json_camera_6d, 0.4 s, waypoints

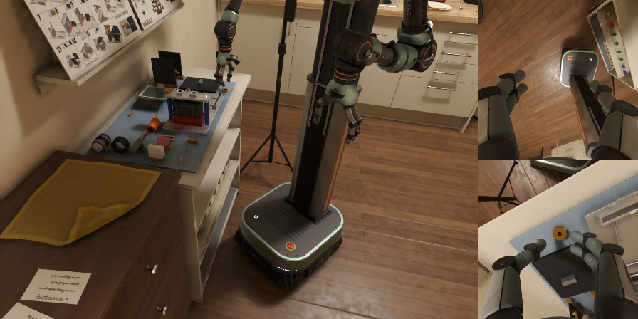R -67 -369 1589, -3 77 64, -58 51 -64, 37, tips 0 -27 145, 12 26 147, -12 26 146. L 268 -90 964, -2 77 63, -66 -49 57, 100, tips 0 60 146, 12 -58 147, -12 -58 147. Base. Camera 789, 2 -77 -63
{"right": {"position": [-0.067, -0.369, 1.589], "rotation": [0.817, 0.385, -0.429, -0.576, 0.507, -0.641], "gripper": 0.037, "thumb": [0.000, -0.027, 0.145], "index": [0.012, 0.026, 0.147], "middle": [-0.012, 0.026, 0.146]}, "left": {"position": [0.268, -0.090, 0.964], "rotation": [-0.753, 0.404, -0.520, -0.658, -0.488, 0.573], "gripper": 0.100, "thumb": [0.000, 0.060, 0.146], "index": [0.012, -0.058, 0.147], "middle": [-0.012, -0.058, 0.147]}, "base": [0.000, 0.000, 0.000]}

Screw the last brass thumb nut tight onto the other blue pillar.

{"right": {"position": [-0.068, -0.348, 1.605], "rotation": [0.822, 0.374, -0.429, -0.569, 0.507, -0.648], "gripper": 0.035, "thumb": [0.000, -0.025, 0.145], "index": [0.012, 0.024, 0.147], "middle": [-0.012, 0.024, 0.146]}, "left": {"position": [0.268, -0.090, 0.965], "rotation": [-0.753, 0.404, -0.520, -0.658, -0.488, 0.573], "gripper": 0.100, "thumb": [0.000, 0.059, 0.145], "index": [0.012, -0.058, 0.147], "middle": [-0.012, -0.058, 0.147]}, "base": [0.000, 0.000, 0.000]}
